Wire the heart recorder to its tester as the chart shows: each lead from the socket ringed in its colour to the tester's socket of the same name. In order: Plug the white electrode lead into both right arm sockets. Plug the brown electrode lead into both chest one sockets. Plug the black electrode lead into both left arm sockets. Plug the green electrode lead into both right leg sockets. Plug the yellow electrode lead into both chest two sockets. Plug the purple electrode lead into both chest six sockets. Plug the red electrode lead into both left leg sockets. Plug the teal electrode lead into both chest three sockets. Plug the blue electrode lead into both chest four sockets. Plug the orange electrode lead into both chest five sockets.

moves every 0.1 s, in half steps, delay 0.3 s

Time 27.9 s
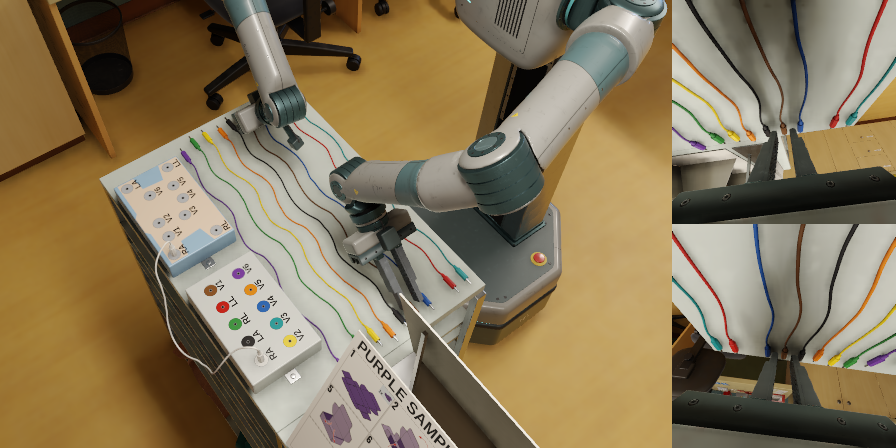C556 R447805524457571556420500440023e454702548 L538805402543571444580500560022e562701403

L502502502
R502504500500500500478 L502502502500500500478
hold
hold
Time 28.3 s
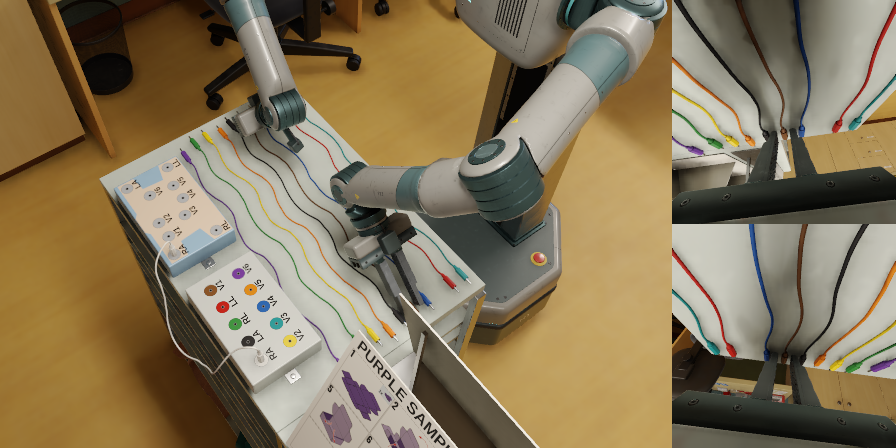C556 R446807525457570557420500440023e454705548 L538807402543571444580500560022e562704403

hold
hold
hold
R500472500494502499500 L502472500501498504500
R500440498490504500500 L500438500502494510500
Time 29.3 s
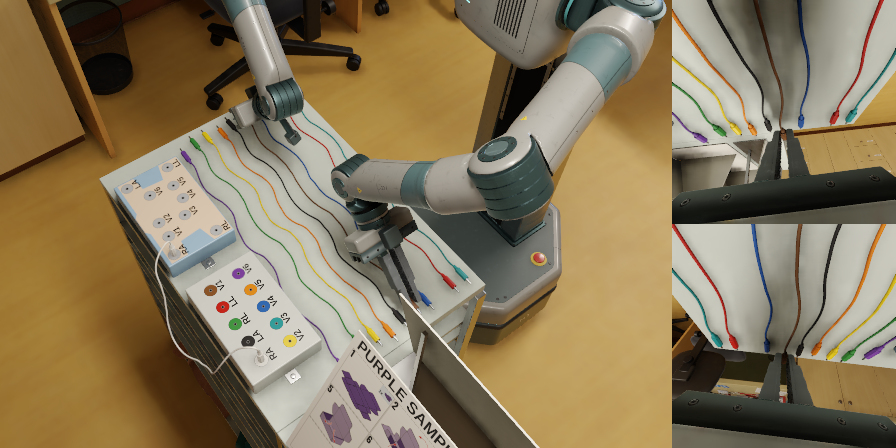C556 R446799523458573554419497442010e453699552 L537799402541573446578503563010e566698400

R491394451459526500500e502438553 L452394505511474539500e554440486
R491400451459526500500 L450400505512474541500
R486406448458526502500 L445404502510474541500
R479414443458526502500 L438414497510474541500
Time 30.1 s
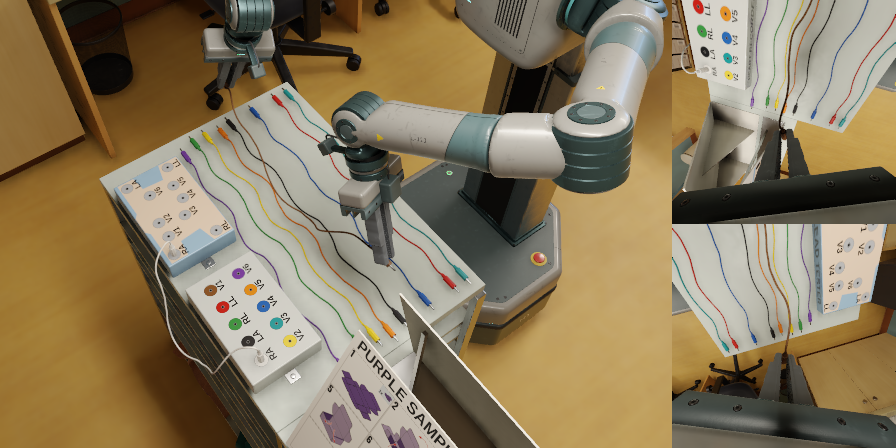C556 R443763508470592525406476475010e452677573 L521762403516592465550524584010e585676394

R437454424458524502500e499504504 L407456469510474543500
R428464420456526502500e495516497 L399466462510474541500
R419472417456526502500e494524491 L392474457510474541500
R415482414456526502500e493532483 L386482454510476543500
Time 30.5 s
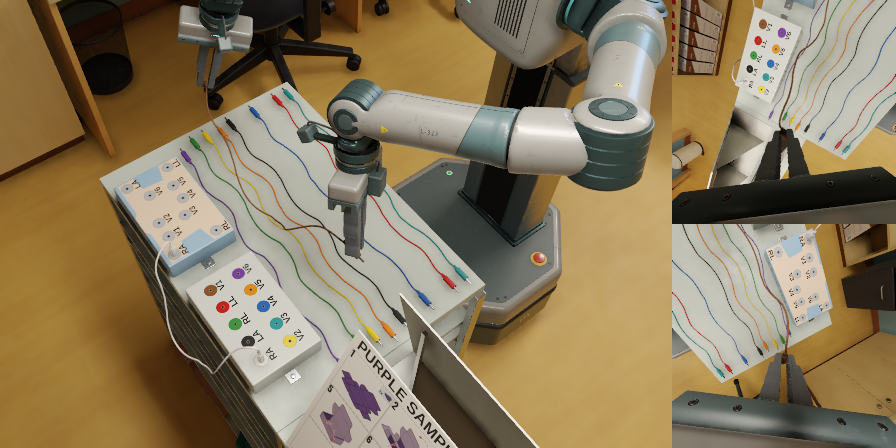C556 R434752496473596505404473496010e452675577 L507751400498596473530527591010e589673393

R412490411456526502500e493536475 L382488455510476543500
R418496410456526502500e492542469 L383496461510474543500
R428504408458526502500e495542464 L386504468510474543500
R444516407456524502500 L390516486508474543500
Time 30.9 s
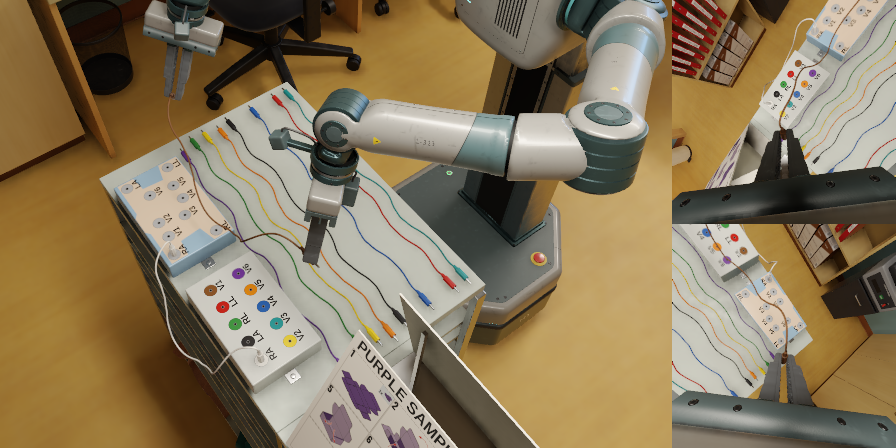C556 R421747482472595486405474518010e451678576 L489746393479595477509525596010e587676393

R464528407456524502500 L394528502508476543500
R493546408458524502500 L406546528508476541500
R524562410460524501500 L417562554510476541500
R556578416464522503500 L433578578509480535500e459562512
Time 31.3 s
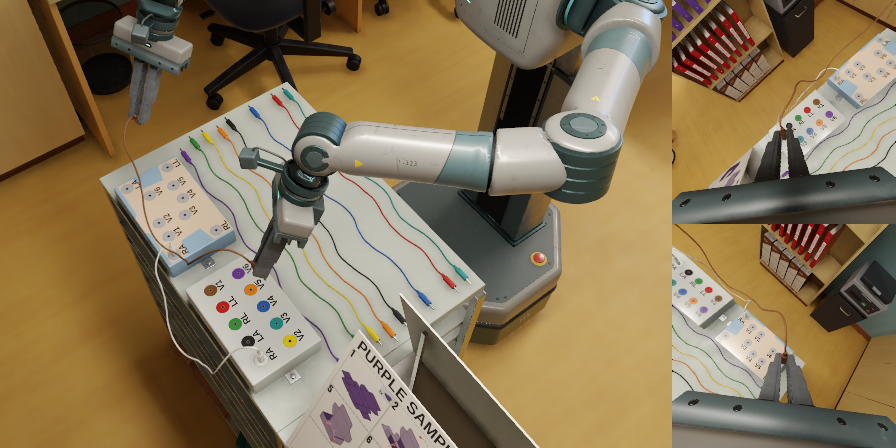C556 R408747466468589467409481538010e450684571 L468747387460589479489518598010e581682394

R573588425468518502500 L448586591508482531500
R578596430472514501500 L456596592507486525500
R565602437478512500500 L460602579506488523500
R535610449484508499500e512582453 L460610546505492515500e458594524
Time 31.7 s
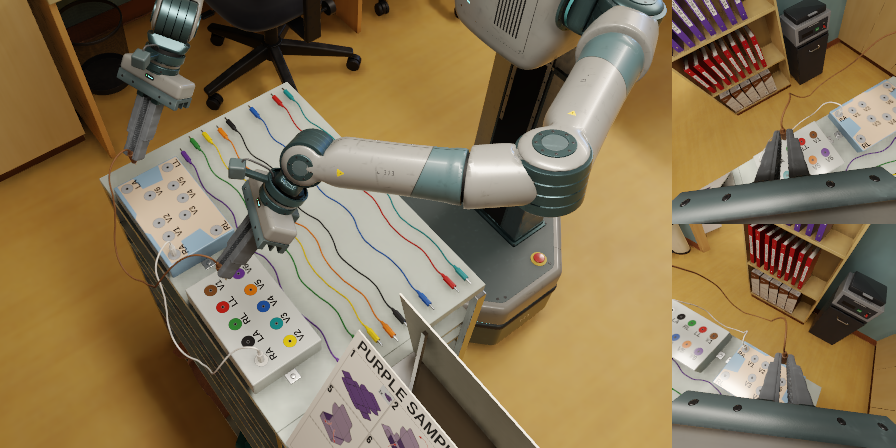C556 R408757451461579453416491554010e450694566 L453756393444579476471509595010e575692395

R507610462e514576455 L466612515502496510500e462584525
R492590479e512558467 L477590498
R495562493 L491564498
R500534500 L500534500
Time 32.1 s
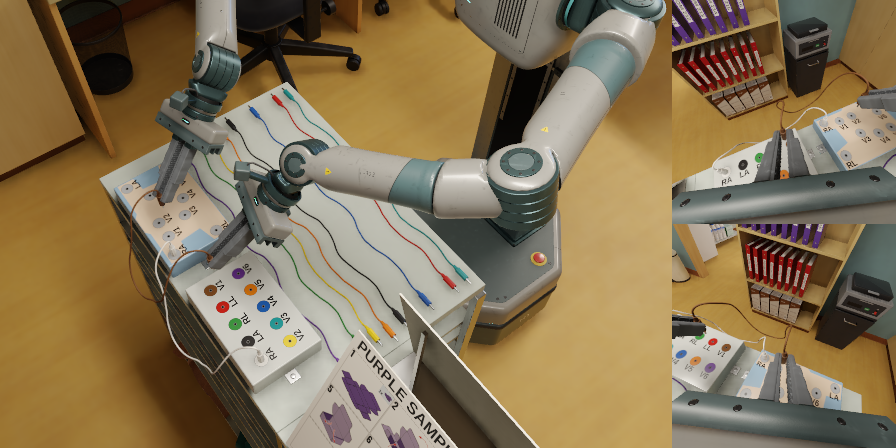C556 R419774439457572446421499561010e450708559 L445774406436572474463501593010e568705399

R505518503 L504518501
R504510501 L504510501
hold
hold
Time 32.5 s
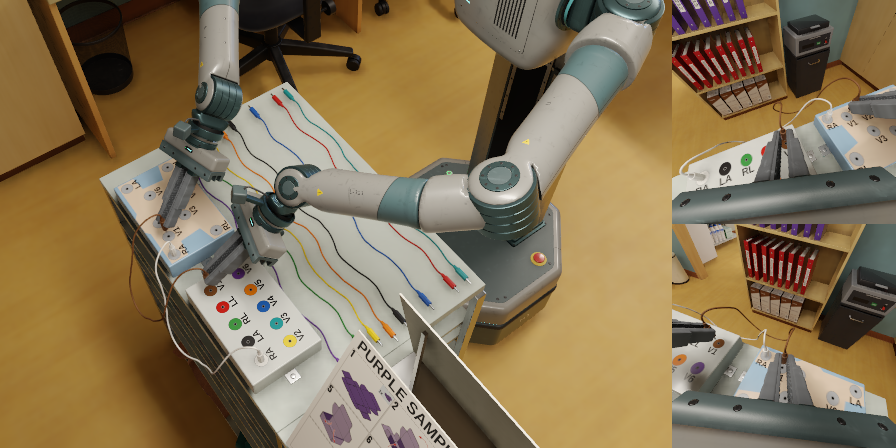C556 R418787436457571444421500562010e452715556 L442787406434571474463500593010e565714401

R500500502
hold
R502498502
hold
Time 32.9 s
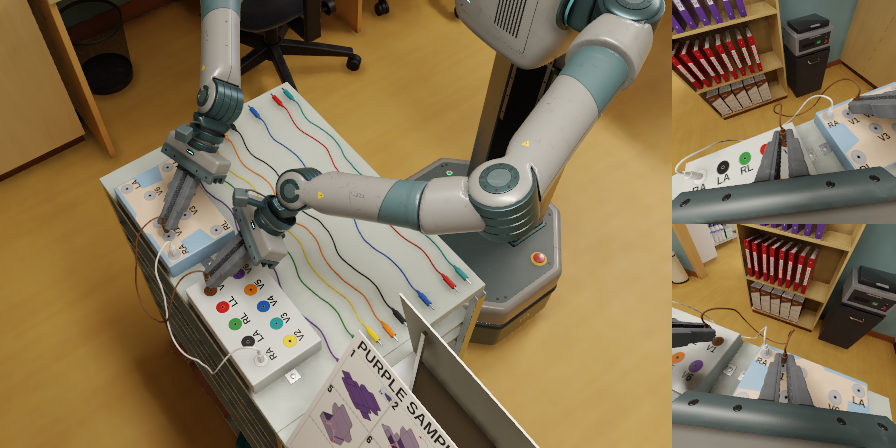C556 R418789436457571444421500562010e452717556 L442789406434571474463500593010e565715401

hold
hold
hold
hold
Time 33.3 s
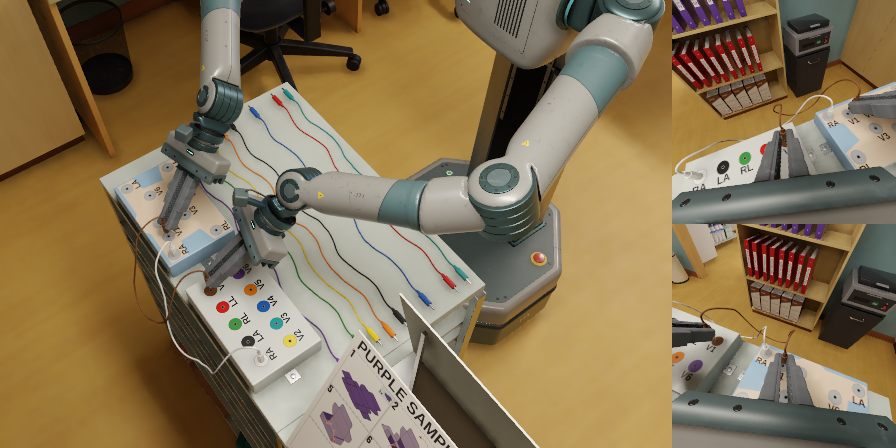C556 R418789436457571444421500562010e452717556 L442789406434571474463500593010e565715401

hold
hold
R501502504 L500504502
R501506504 L500508502
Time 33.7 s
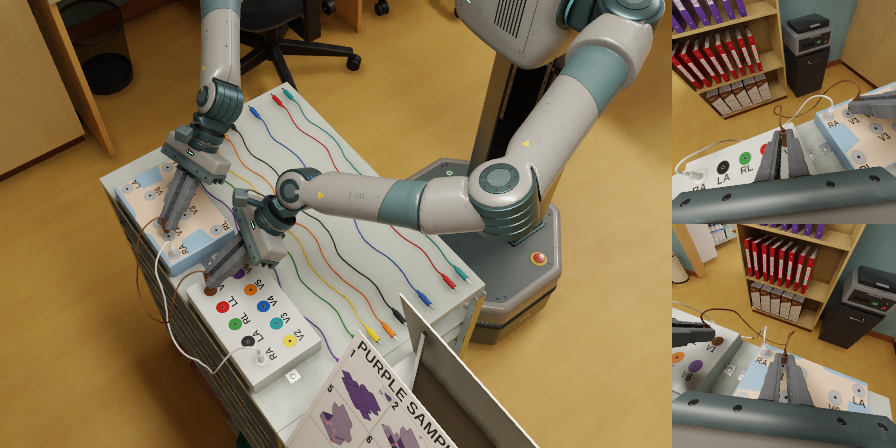C556 R418789436457571444421500562010e452717556 L442789406434571474463500593010e565715401

R501510504 L500514502
R502510502 L500514502
R502512502 L502514502
R502512502 L502514502
hold
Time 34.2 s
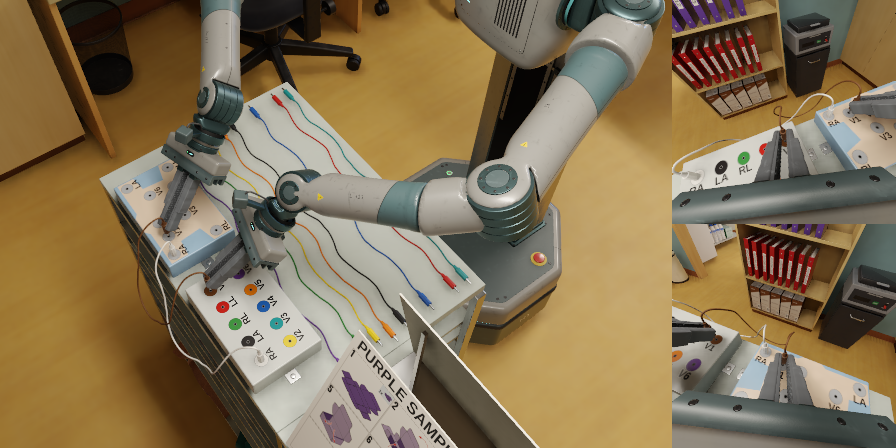C556 R418791437457571444421500562010e452718556 L442790406434571474463500593010e565716401

R502508502
hold
hold
R502504502
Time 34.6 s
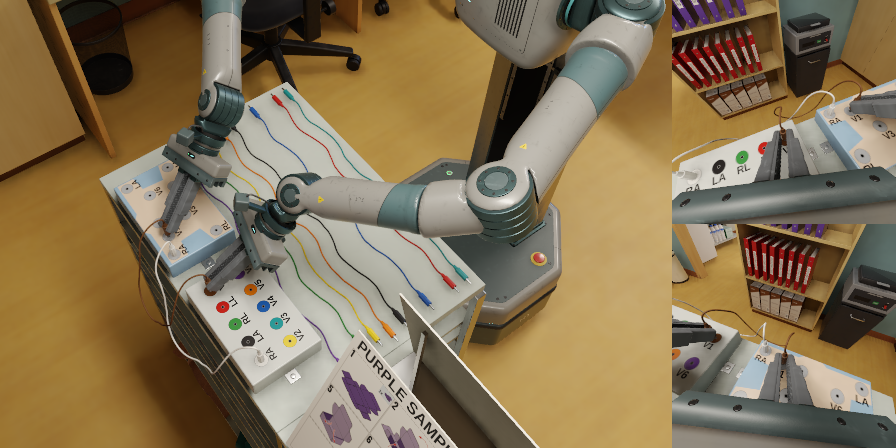C556 R418792437456571444421500562010e452719556 L442792406434570474463500593010e565718402

hold
R502510502 L502510502
R502522502 L502522502
R502532502 L502532502
R502536502 L502536502
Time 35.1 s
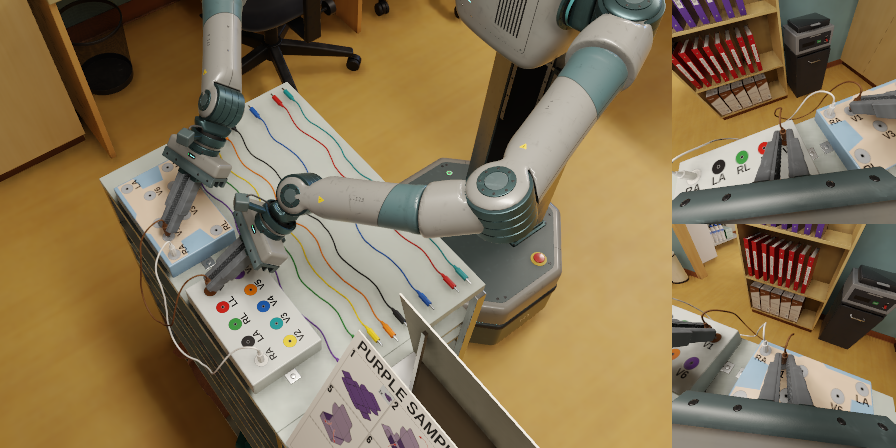C556 R418792437456571444421500562010e452719556 L442792406434570474463500593010e565718402

R502536502 L502538502
R502536502504500497500
hold
hold
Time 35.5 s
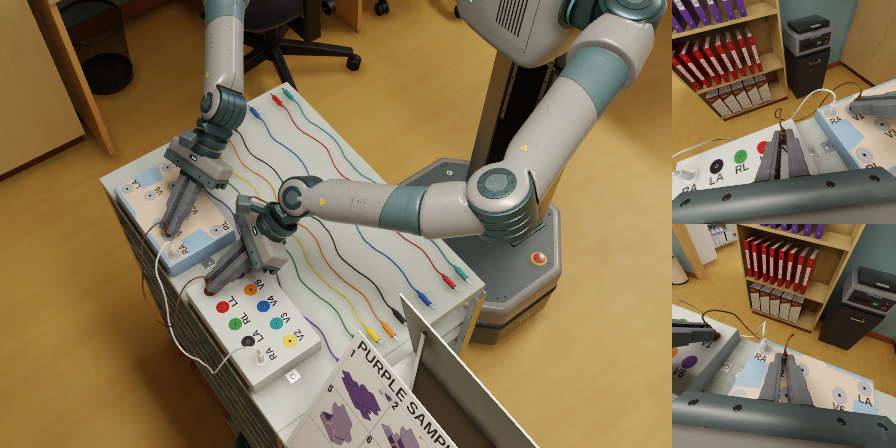C556 R418794437456569443421500562010e453721556 L442794406433569473463500593010e565720402

R502522502e502496489 L502522502
R502512502 L502512502e493490503
R502504502 L502504502
R502498502 L502498502
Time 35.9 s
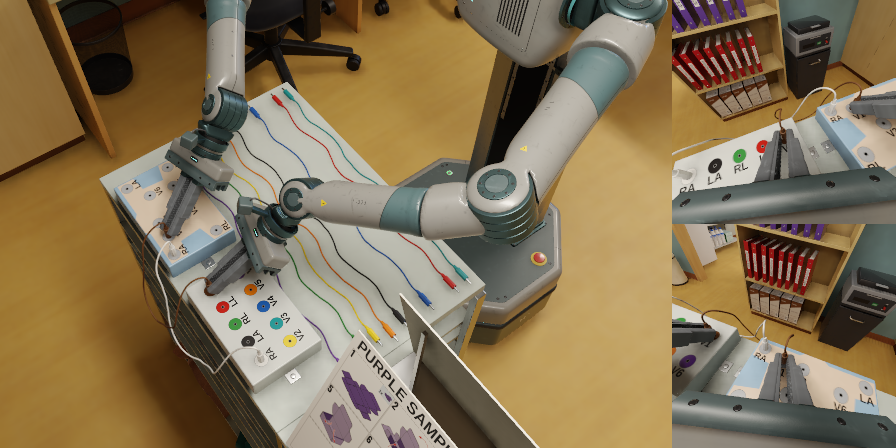C556 R418795437455569443421500562010e453723556 L442795406433569473463500593010e565721402

R502496502 L502496502
hold
hold
R502496502500500500512 L502496502500500500512
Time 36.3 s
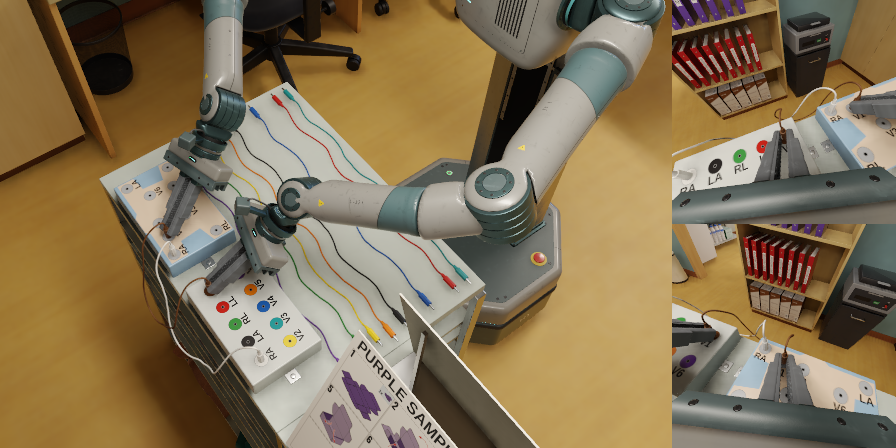C556 R418794437456570444421500562010e453721555 L442795406434570474463500593010e564719402

hold
hold
hold
R505494505500500500497 L505494503500500498500
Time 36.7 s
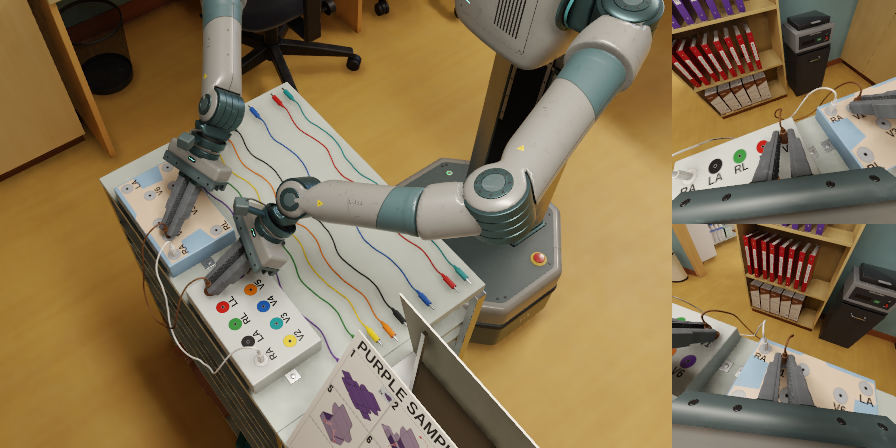C556 R418794437457571444421500562023e453720555 L442795406434571474463500593023e564719402

R514476518504498501500 L520474510499502496500
R527452536508494500500 L540450517498506490500
R541426555518490501500 L565426522495510485500
R550416570526484499500e484410536 L582418527493516475500e532412474
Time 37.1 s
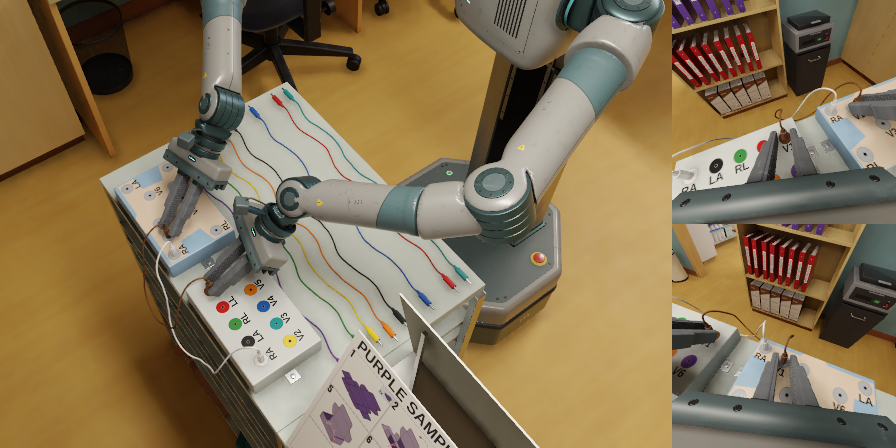C556 R418794437457571444421500562019e452720556 L442794406435571474463500593022e564718402

R552424574535480500500 L588426526492520467500
R548442572538478499500 L585442521491524461500
R543460565542476498500 L579460518490524459500e508424500
R538470562544474498500 L574472513490526457500e498432509
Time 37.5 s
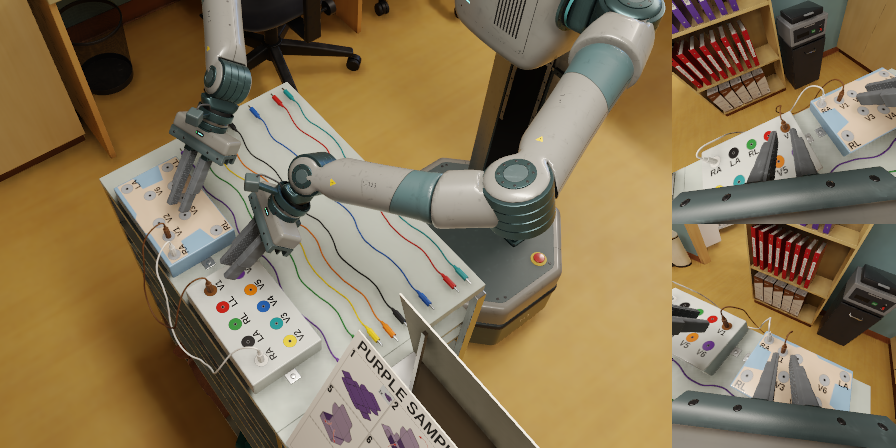C556 R424782446460576449417493556019e450710562 L453782410440576476469506595022e569709398

R535478558544474498500 L569478511488526457500
R535480557544474498500e510450480 L567482512488526457500
R533484557542474498500e511456473 L567484510490526457500
R531488557543474500500 L567488508490526457500
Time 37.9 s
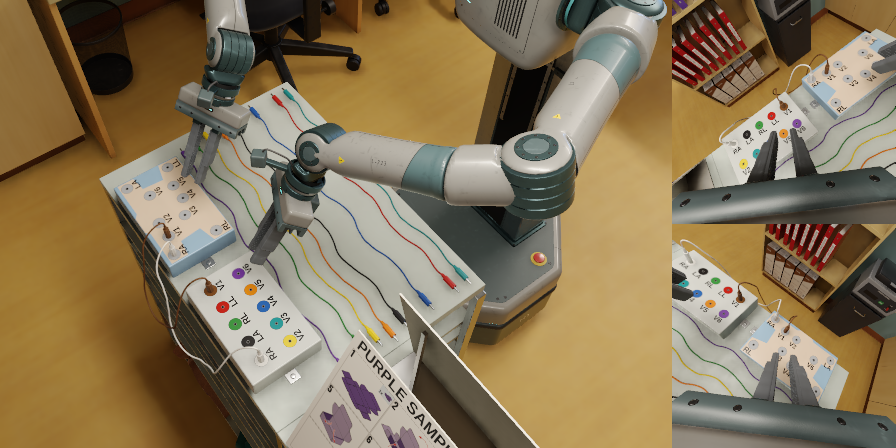C556 R431775457466587464410482541019e450697564 L466775412456587478486518597022e572694397

R529492558543474500500 L568492506490524457500
R527496558545474500500 L568496506488524459500
R526498560545476500500 L568500504488524459500
R526504560543476500500 L569502501488526459500
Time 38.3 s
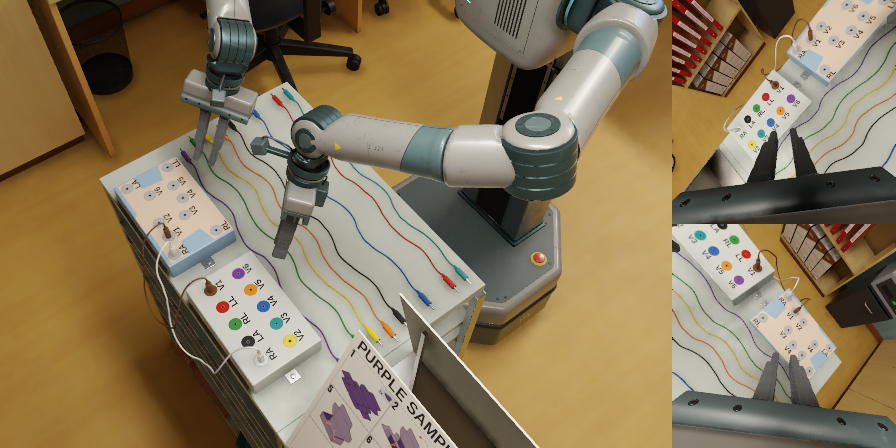C556 R437773466471594481406475521019e451688562 L477773413474594477507525597022e571686399

R524508565543476500500 L571506499488526457500
R524510565542474498500 L573510499488526457500
R523514567542474498500e510494468 L573516497488524459500e475494519
R521518567543476500500 L576520494488524459500e477498517
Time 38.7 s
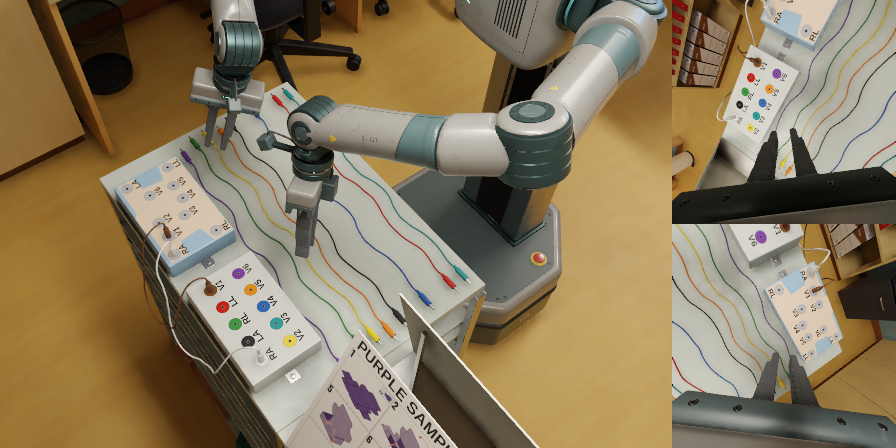C556 R441773477472596501404472500019e453684558 L489773414493596473527528592022e569683401

R519522570543476500500 L576522492488524459500
R517526570543476500500 L577526490488524457500
R516532572543474500500 L577530488490524457500
R514536573543474500500 L577534488490526459500
